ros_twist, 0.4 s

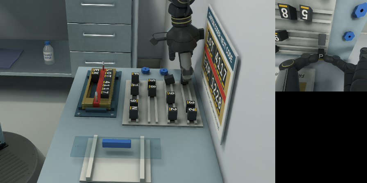R 798 415 44, 12 10 -99, -65 76 0, 13, tips 0 -19 158, 30 121 160, 0 17 160, -30 122 159. Base. Camera 1296 -446 572, -54 66 -52, 77 64 2

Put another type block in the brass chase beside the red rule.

twist: {linear: {x: -0.063, y: -0.086, z: 0.130}, angular: {x: 0.04, y: 0.09, z: -0.65}}
gripper: {position: 0.000}
thumb: {thumb_x: 0.000, thumb_y: 0.003, thumb_z: -0.001}
index: {index_x: 0.000, index_y: -0.017, index_z: 0.013}
middle: {middle_x: 0.000, middle_y: -0.006, middle_z: -0.001}
ring: {ring_x: 0.000, ring_y: -0.023, ring_z: 0.017}
cmd_vel: {linear: {x: 0.000, y: 0.000}, angular: {z: 0.000}}
